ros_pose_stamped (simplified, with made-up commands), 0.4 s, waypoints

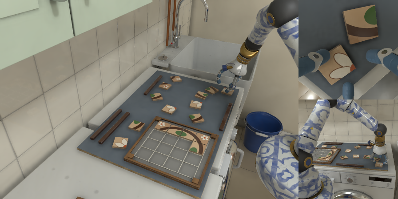R 425 -348 47, 30 -2 -95, 39 -91 15, 57, tips 0 -37 146, 31 18 147, -32 19 147. Base. Camera 307 768 651, 36 -75 -55, -90 -44 2
pose: {position: {x: 0.4253, y: -0.3479, z: 0.0473}, orientation: {x: 0.966, y: 0.207, z: 0.148, w: 0.044}}
gripper: {position: 0.0574}
thumb: {thumb_x: 0.0000, thumb_y: -0.0367, thumb_z: 0.1465}
index: {index_x: 0.0315, index_y: 0.0182, index_z: 0.1468}
middle: {middle_x: -0.0320, middle_y: 0.0187, middle_z: 0.1465}
base: {forward: 0.0000, left: 0.0000, turn_left: 0.000}

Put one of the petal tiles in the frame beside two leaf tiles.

pose: {position: {x: 0.4266, y: -0.3464, z: 0.0389}, orientation: {x: 0.967, y: 0.201, z: 0.146, w: 0.054}}
gripper: {position: 0.0579}
thumb: {thumb_x: 0.0000, thumb_y: -0.0356, thumb_z: 0.1464}
index: {index_x: 0.0300, index_y: 0.0172, index_z: 0.1468}
middle: {middle_x: -0.0310, middle_y: 0.0182, middle_z: 0.1465}
